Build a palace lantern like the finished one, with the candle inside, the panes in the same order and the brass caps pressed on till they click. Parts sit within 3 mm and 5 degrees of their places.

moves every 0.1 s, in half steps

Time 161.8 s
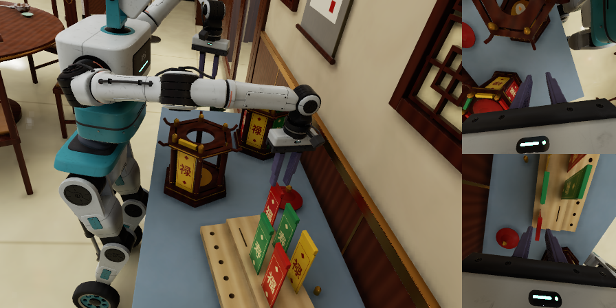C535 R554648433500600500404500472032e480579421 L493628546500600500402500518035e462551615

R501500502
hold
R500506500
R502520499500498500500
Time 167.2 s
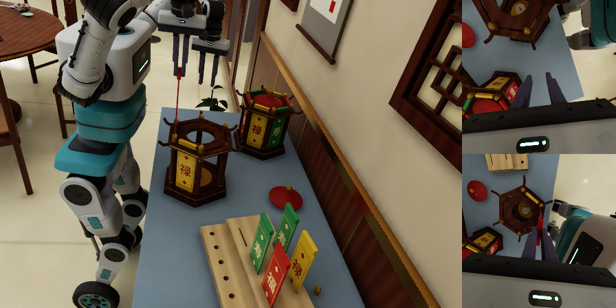C535 R472599490500600499400500492011e445537420 L493628546500600500402500518035e463551615

R500506500
R499508498
R500508500
R500508500
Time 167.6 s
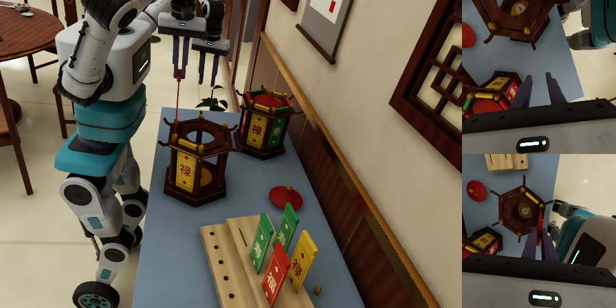C535 R472601490500600500400500493011e445538420 L493628546500600500402500518035e463551615

hold
R500502500
hold
hold
R499530498
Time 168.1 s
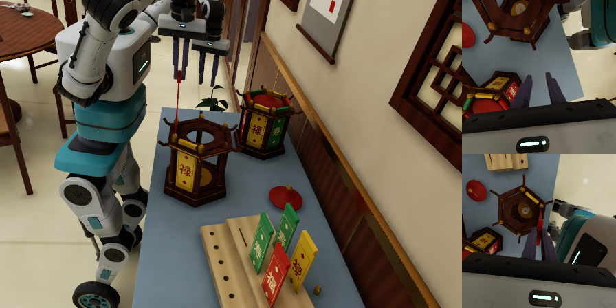C535 R472602490500600499400500493011e445538420 L493628546500600500402500518035e463551615

R499562498
R499584498e515512493
R498592501502502499500e515512498
R498596501e523514503
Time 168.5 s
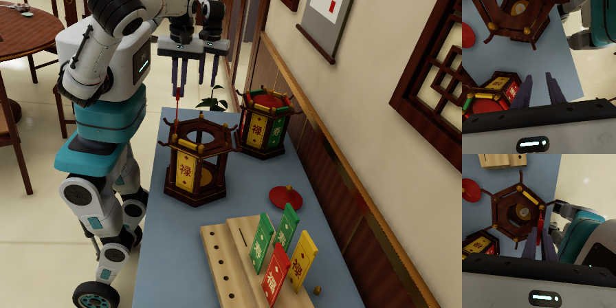C535 R472619490500600500400500493011e449541419 L493628546500600500402500518035e463551615

R500596500e527514507
R500590500
R498580501
R500562500
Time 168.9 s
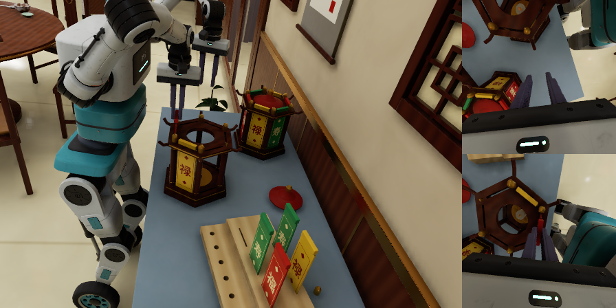C535 R472639490500600500400500493011e455544422 L493628546500600500402500518035e462551615

R500542500
R500520500
hold
R499500498
hold
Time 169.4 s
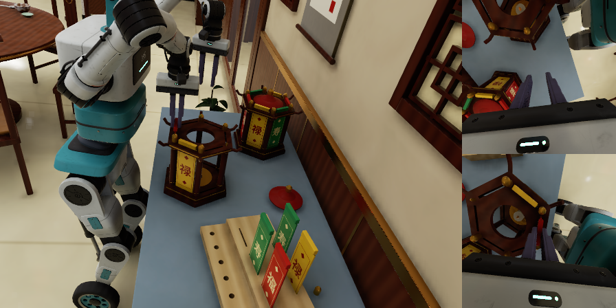C535 R472645490501600500400501493011e458545423 L493628546500600500402500518035e462551615

hold
R500500500
R502504499499500498500
R502508499
R500508500
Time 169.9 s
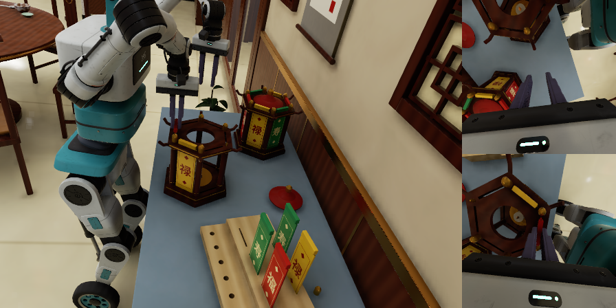C535 R472646489501600499400501493011e458545423 L493628546500600500402500518035e463551615

R500510500
R500514500
R500500500
hold
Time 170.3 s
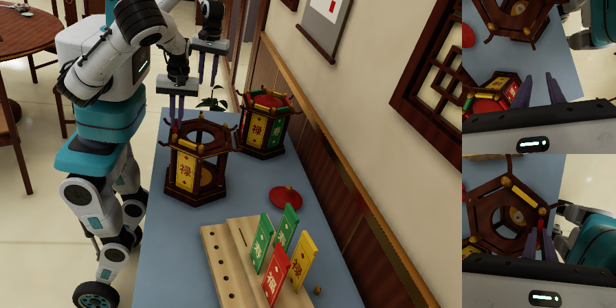C535 R472646489501600500400501493011e458545423 L493628546500600500402500518035e463551615

hold
hold
hold
hold
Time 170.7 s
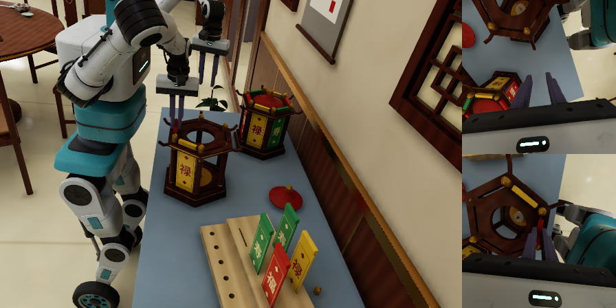C535 R472646489501600500400501493011e458545423 L493628546500600500402500518035e462551615

R500496500
R500492500
R501492502501500497500
R499496503
